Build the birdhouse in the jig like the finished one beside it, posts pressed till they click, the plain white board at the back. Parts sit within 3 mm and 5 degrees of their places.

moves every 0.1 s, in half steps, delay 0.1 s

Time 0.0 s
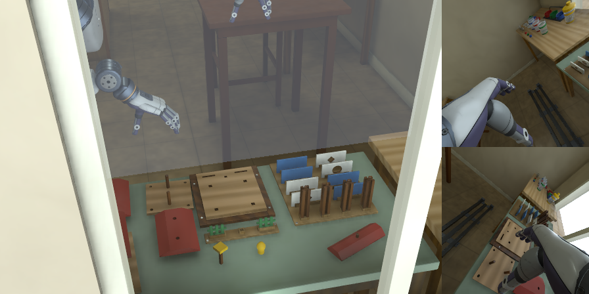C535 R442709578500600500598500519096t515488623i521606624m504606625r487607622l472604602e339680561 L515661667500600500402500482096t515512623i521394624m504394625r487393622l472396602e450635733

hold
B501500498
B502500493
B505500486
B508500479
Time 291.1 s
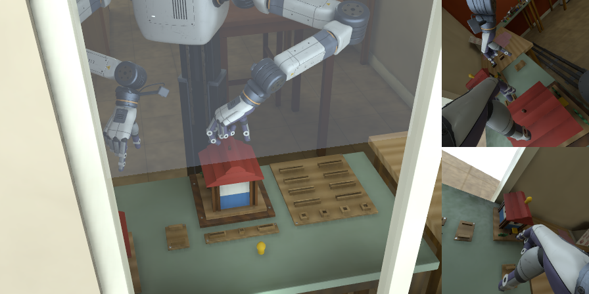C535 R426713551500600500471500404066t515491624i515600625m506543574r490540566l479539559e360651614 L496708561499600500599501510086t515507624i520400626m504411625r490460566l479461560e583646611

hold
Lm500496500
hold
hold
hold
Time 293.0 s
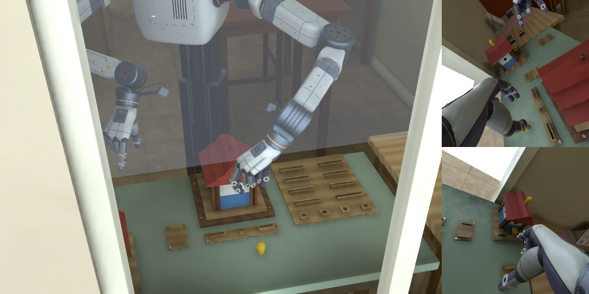C535 R426713551500600500471500404066t515491624i515600625m506543574r490540566l479539559e360651614 L510720521499600500595501532046t515484625i524423625m506423625r490460566l479461560e571657598

L523576432500486500500t500498500i500501500m500501500r499500500l500500499
L518586449499486498500i500499500m500499500l500500501
L510586472499488498500t500502500r500500501l500500501
L506580487499488498500
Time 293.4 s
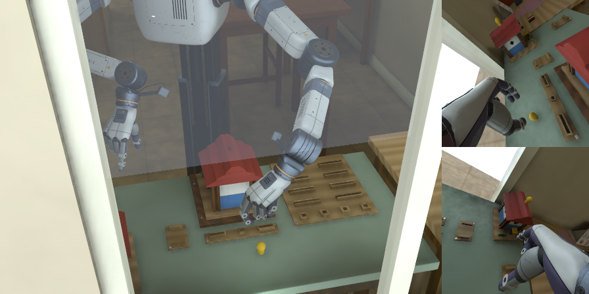C535 R426713551500600500471500404066t515491624i515600625m506543574r490540566l479539559e360651614 L515735508499600501591501541042t515482624i524424625m506424625r490460566l479461559e559665591

L501568496498490499500t500501500
L500556500498492499500
L500542500
L500530500
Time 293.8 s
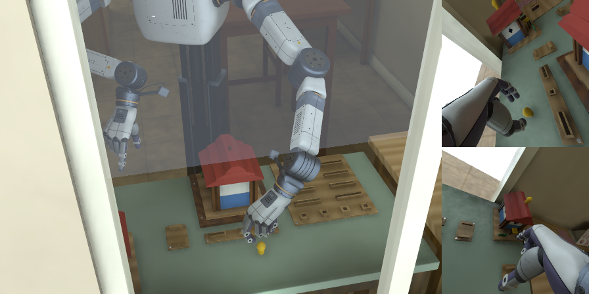C535 R426713551500600500471500404066t515491624i515600625m506543574r490540566l479539559e360651614 L515748507499600500589501546044t515483624i524424625m506424625r490460566l478461559e552672590

L500516500
hold
hold
hold
L500512500t500495500i500505500m500505500
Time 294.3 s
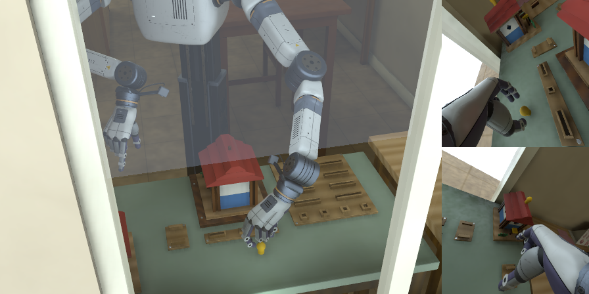C535 R426713551500600500471500404066t515491624i515600625m506543574r490540566l479539559e360651614 L515750507499600500589501546044t515483624i524424625m506424625r490460566l478461559e550673590

L500524500
L499532502t500495500m500505500
L500528500t500496500i500505500m500505500
L500524500t500496500m500505500
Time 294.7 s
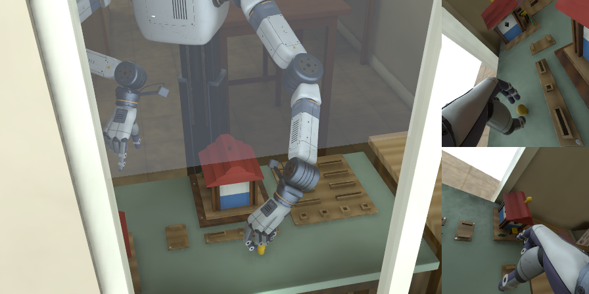C535 R426713551500600500471500404066t515491624i515600625m506543574r490540566l479539559e360651614 L515755507499600500589501546034t515478624i524428625m506429625r490460566l478461559e548675590

L500518500t500496500i500505500m500505500
L500512500t500496500i500505500m500505500
L500506500t500496500i500505500m500505500
L501502498t500496500i500505500m500505500
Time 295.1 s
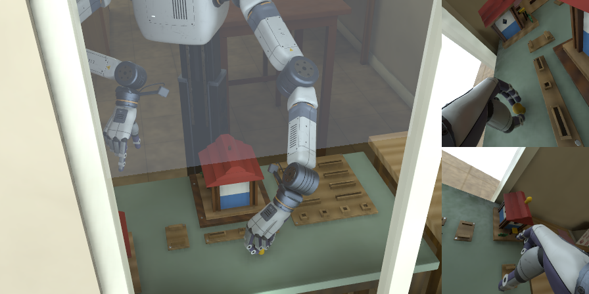C535 R426713551500600500471500404066t515491624i515600625m506543574r490540566l479539559e360651614 L515758507499600500589501546024t515473624i524435625m506435625r490460566l478461559e545677589

Lt500495500i500505500m500505500
L500500500t500501500i500505500m500505500
Lt500497499i499501499m500501499
Lt501493498i499501499m500501499r500500497l500500498
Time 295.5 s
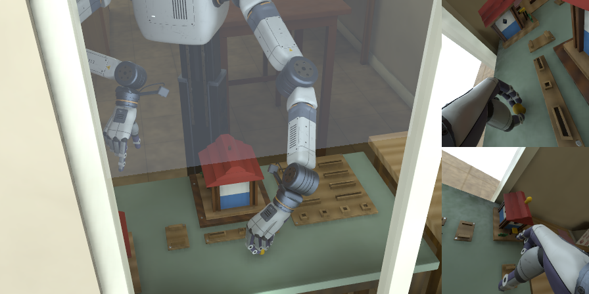C535 R426713551500600500471500404066t515491624i515600625m506543574r490540566l479539559e360651614 L515758507499600500589501546019t515473625i524439626m506440626r490460566l478461559e544677589

hold
L500498500t501492498i500503499m500503499r500500497l501500497
L500494500t500494499r500500497e509490498
L500486500r500500497l501499498
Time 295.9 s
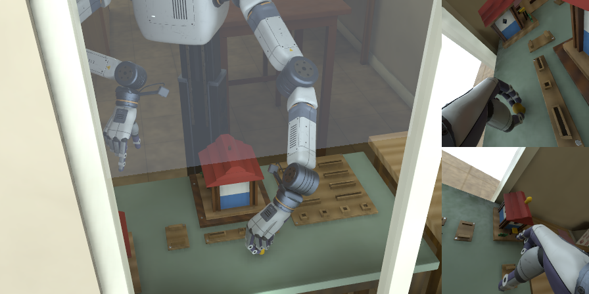C535 R426713551500600500471500404066t515491624i515600625m506543574r490540566l479539559e360651614 L515758507499600500589501546018t515471624i524438625m506439625r490460563l479461557e545677589

L500478500l500499498
L500470500
L502466501r500499498l500500498
L500476500
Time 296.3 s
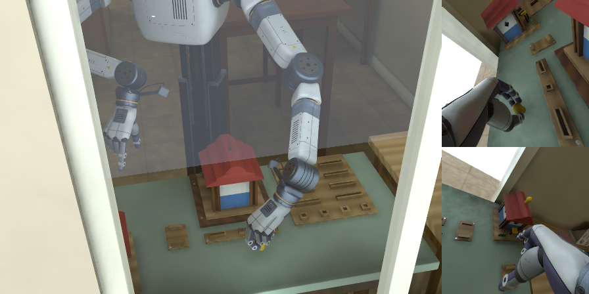C535 R426713551500600500471500404066t515491624i515600625m506543574r490540566l479539559e360651614 L515754507500600500589501546018t515471624i524438625m506439625r490460560l479460555e548674589

hold
hold
hold
L500480500500498500500
L500458500500496500500
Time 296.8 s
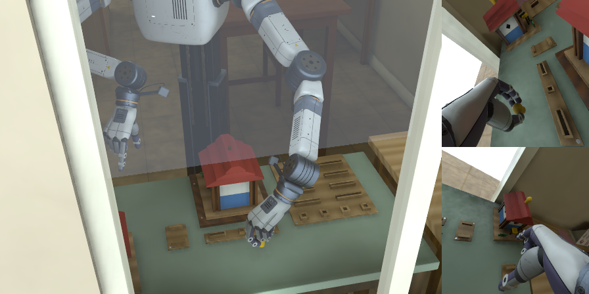C535 R426713551500600500471500404066t515491624i515600625m506543574r490540566l479539559e360651614 L515752507499600500589501546018t515471624i524438625m506439625r490459559l479460553e550673590

L502432501500494500500
L500418500500494500500
L500402500500494500500
L499394502502492501500
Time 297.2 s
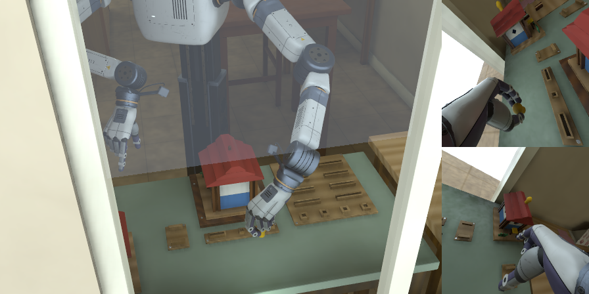C535 R426713551500600500471500404066t515491624i515600625m506543574r490540566l479539559e360651614 L515740507500600500587500549018t515471624i524438625m506439625r490459559l479460553e557668591

L498388508502490501500e546444513
L494392521502490501500e548442520
L485404546499492502500
L476422570499492502500
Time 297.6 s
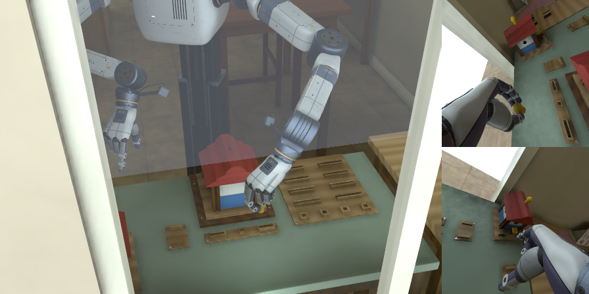C535 R426713551500600500471500404066t515491624i515600625m506543574r490540566l479539559e360651614 L514719509500600500584500555018t515471624i524438625m506439625r490459559l479460553e566658594

L469446591501492502500
L463468602502492501500
L460482607502492501500
L460486607501490502500
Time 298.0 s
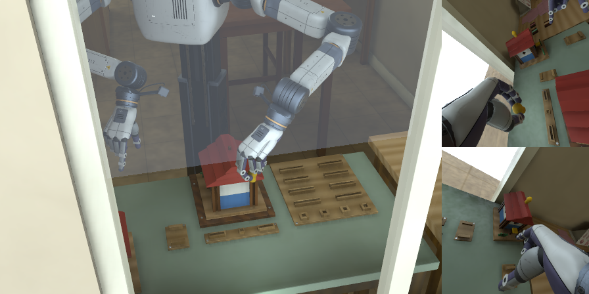C535 R426713551500600500471500404066t515491624i515600625m506543574r490540566l479539559e360651614 L509707525499600500581501559018t515471624i524438625m506439625r490459559l479460553e577650603

L463486604501490502500
L463488602501492502500
L466490592502494501500
L472496579502494501500
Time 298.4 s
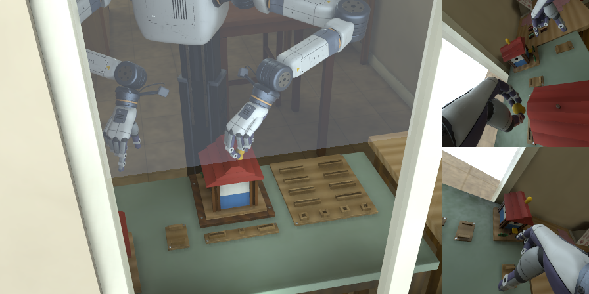C535 R426713551500600500471500404066t515491624i515600625m506543574r490540566l479539559e360651614 L502704545498600500577502564018t515471624i524438625m506439625r490459559l479460553e584644612

L475500566502494501500
L481506553t501493499
L486512536
L493516519500498500500
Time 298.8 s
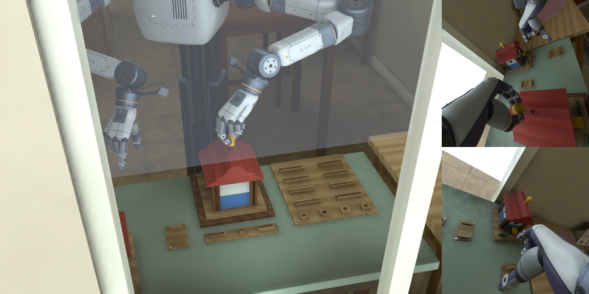C535 R426713551500600500471500404066t515491624i515600625m506543574r490540566l479539559e360651614 L497704559498600500574501567018t515471624i524438625m506439625r490459559l479460553e586641616

L496512507
L499506502
hold
hold
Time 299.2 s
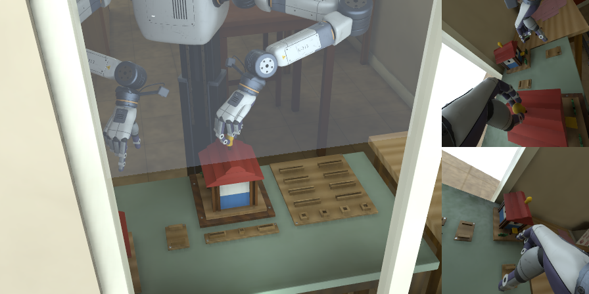C535 R426713551500600500471500404066t515491624i515600625m506543574r490540566l479539559e360651614 L496707561498600500574501567017t515471625i524438625m506439625r490459559l479460553e586642616

hold
L499502498503500497500
L499504498506500493500
L497504497
L499504498
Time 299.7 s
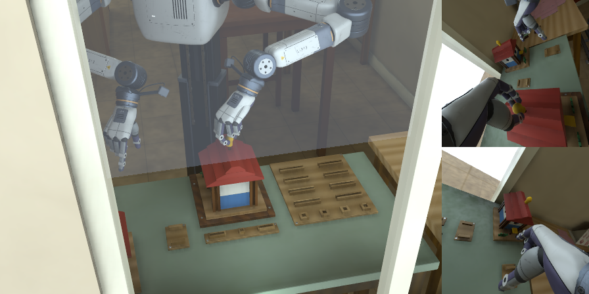C535 R426713551500600500471500404066t515491624i515600625m506543574r490540566l479539559e360651614 L496707561501600503574498567017t515471625i524438625m506439625r490459559l479460553e585643615

L500506500
L501506502
L500506500
L500506500
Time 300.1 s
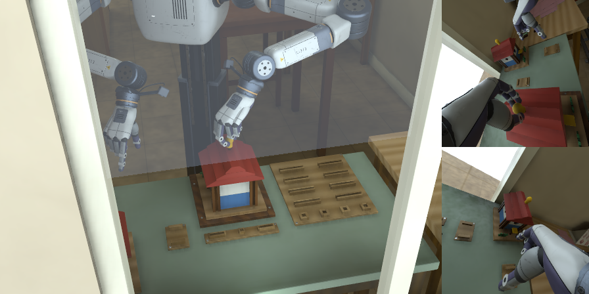C535 R426713551500600500471500404066t515491624i515600625m506543574r490540566l479539559e360651614 L496708561501600503574497567017t515471625i524438625m506439625r490459559l479460553e585643614

L500510500
L500510500
L500510500
L500508500
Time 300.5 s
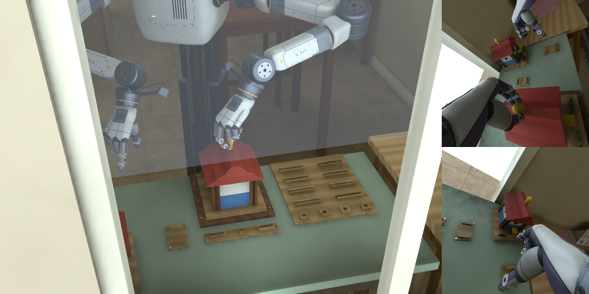C535 R426713551500600500471500404066t515491624i515600625m506543574r490540566l479539559e360651614 L495710561501600503574497567017t515471625i524438625m506439625r490459559l479460553e585644614

L500508500
hold
hold
hold
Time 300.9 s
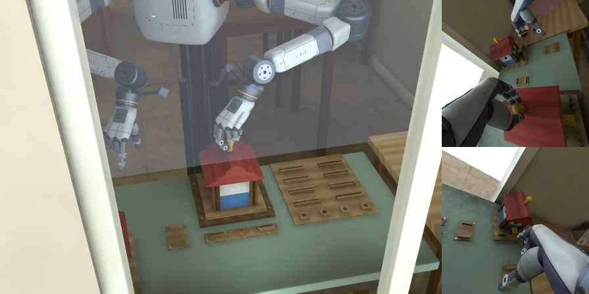C535 R426713551500600500471500404066t515491624i515600625m506543574r490540566l479539559e360651614 L495711561501600503574497567017t515471625i524438625m506439625r490459559l479460553e585644614

Lt501495499i499502500
Lt500498500i500501500m500501500
Lt500501500i500499500m500499500
Lt500503500i500497500m500497500
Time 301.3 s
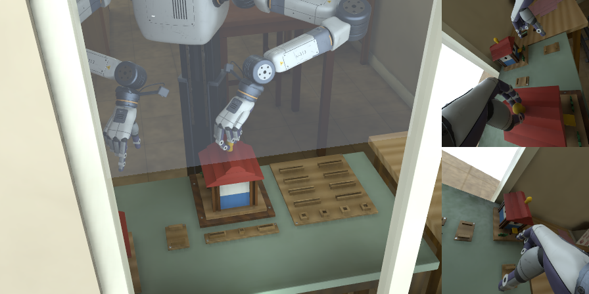C535 R426713551500600500471500404066t515491624i515600625m506543574r490540566l479539559e360651614 L495711561501600503574497567018t515471625i524438625m506439626r490459559l479460553e585644614

Lt500505500i500495500m500495500
Lt500516499i500484500m500482500r500500502l500500502
Lt500518499i500481500m500479500r500502503l500500503
Lm500484500r500502503l500500503
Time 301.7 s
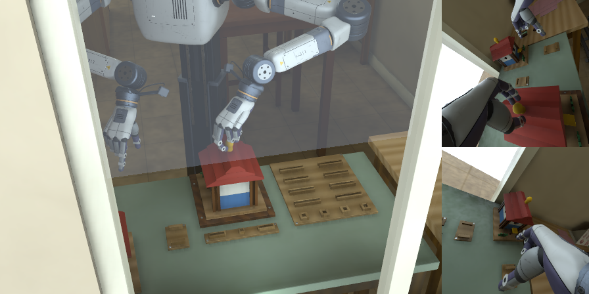C535 R426713551500600500471500404066t515491624i515600625m506543574r490540566l479539559e360651614 L495711561501600503574497567040t515481625i524427626m506427626r490459560l479460554e585644614

Lt500506500r500501503l500500503
hold
Lr500500502l500500502
Lr500500502
hold
Lr500499502l501501501
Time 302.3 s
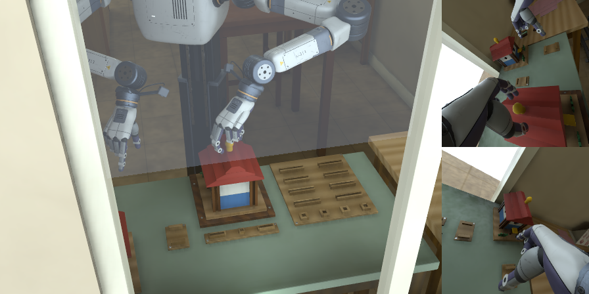C535 R426713551500600500471500404066t515491624i515600625m506543574r490540566l479539559e360651614 L495711561501600503574497567060t515491625i524416625m506416626r490461565l478460559e585644614

hold
L500498500
L500496500
L500492500
L500486500
L500470500
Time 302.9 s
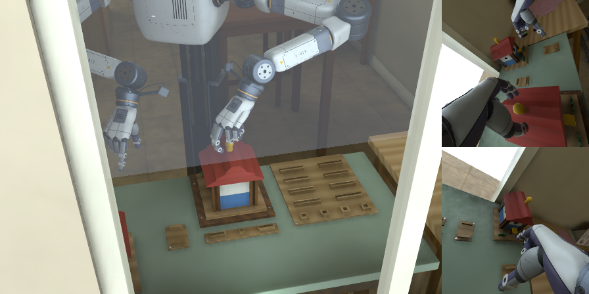C535 R426713551500600500471500404066t515491624i515600625m506543574r490540566l479539559e360651614 L495710561501600503574497567060t515491625i524416625m506416626r490460566l479461559e585644614

L504456499
L524460490500496500500
L548476478500492500500
L577496463500486500500
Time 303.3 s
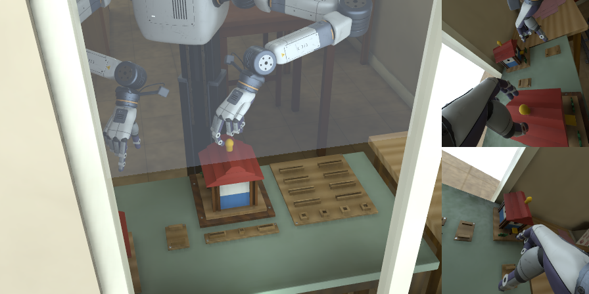C535 R426713551500600500471500404066t515491624i515600625m506543574r490540566l479539559e360651614 L497703561501600503573498568060t515491625i524416625m506416626r490460566l479461559e586641615

L593508455500482500500
L605516450500480500500
L610516449498478499500
L610516449498478499500
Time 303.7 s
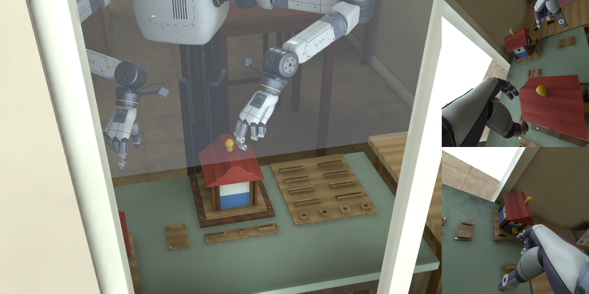C535 R426713551500600500471500404066t515491624i515600625m506543574r490540566l479539559e360651614 L514704553501600503565497576060t515491625i524416625m506416626r490460566l479461559e589635622

L610518449498478499500
L610518449498478499500
L612518448498478499500
L610518449498478499500
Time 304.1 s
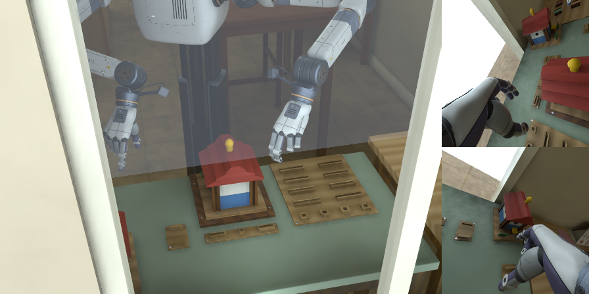C535 R426713551500600500471500404066t515491624i515600625m506543574r490540566l479539559e360651614 L535707543500600502553498584060t515491625i524416625m506416626r490460566l479461559e591630626

L608518449498478499500
L603518452498480499500
L593516457498482499500
L581512462498484499500
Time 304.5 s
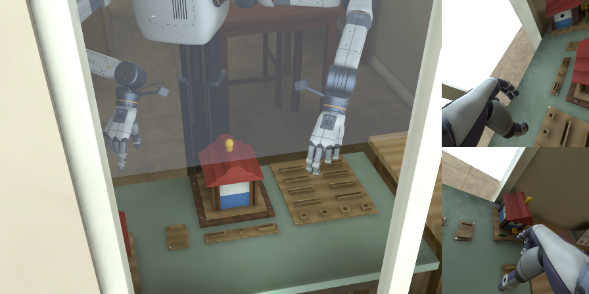C535 R426713551500600500471500404066t515491624i515600625m506543574r490540566l479539559e360651614 L556711533500600501541499591060t515491625i524416625m506416626r490460566l479461559e591631626

L569510467498486499500
L554508476500488500500
L543506481500490500500
L524504490
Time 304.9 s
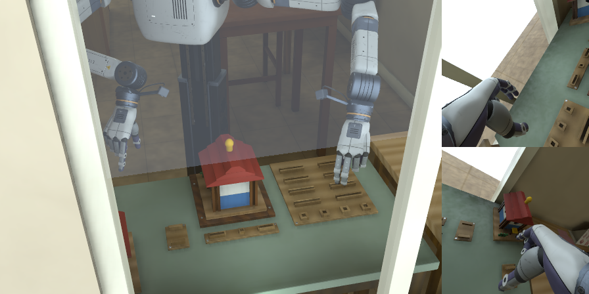C535 R426713551500600500471500404066t515491624i515600625m506543574r490540566l479539559e360651614 L571713526499600500532500595060t515491625i524416625m506416626r490460566l479461559e590634624

L507502496
hold
hold
hold
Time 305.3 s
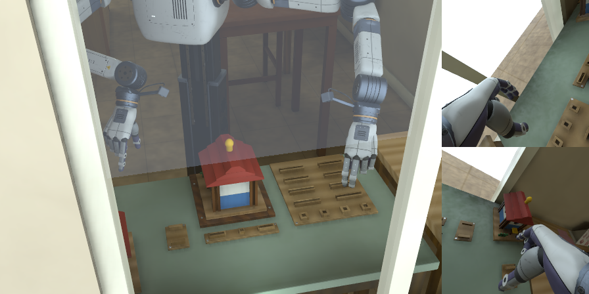C535 R426713551500600500471500404066t515491624i515600625m506543574r490540566l479539559e360651614 L574714525499600500529500596060t515491625i524416625m506416626r490460566l479461559e590635623

hold
hold
hold
hold
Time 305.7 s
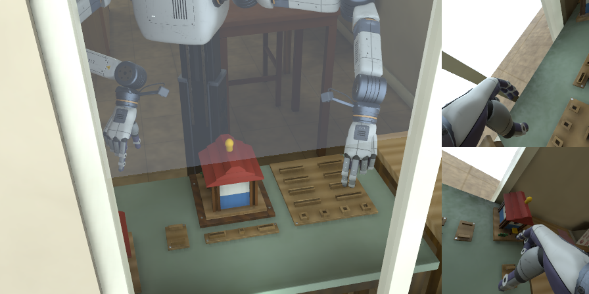C535 R426713551500600500471500404066t515491624i515600625m506543574r490540566l479539559e360651614 L573714525499600500529500596060t515491625i524416625m506416626r490460566l479461559e590635623

hold
hold
hold
hold
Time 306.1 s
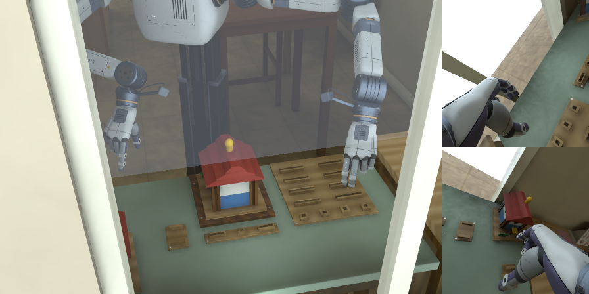C535 R426713551500600500471500404066t515491624i515600625m506543574r490540566l479539559e360651614 L573713525499600500529500596060t515491625i524416625m506416626r490460566l479461559e590635623

done
